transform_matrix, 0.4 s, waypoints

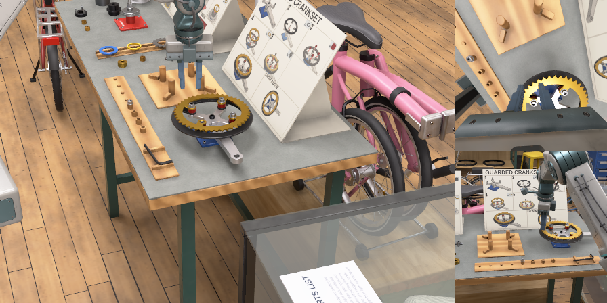R 649 31 110, 1 -1 -100, 90 -43 1, 28. Base. Camera -69 -1473 985, 40 74 -54, 88 -47 1
matrix: 0.428 0.904 0.009 0.649 0.904 -0.428 -0.007 0.031 -0.003 0.011 -1.000 0.110; gripper: 0.028
base: 0.000 0.000 0.000

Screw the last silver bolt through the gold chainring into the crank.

matrix: -0.433 0.901 0.003 0.593 0.901 0.433 0.001 0.095 0.000 0.003 -1.000 0.110
base: 0.000 0.000 0.001
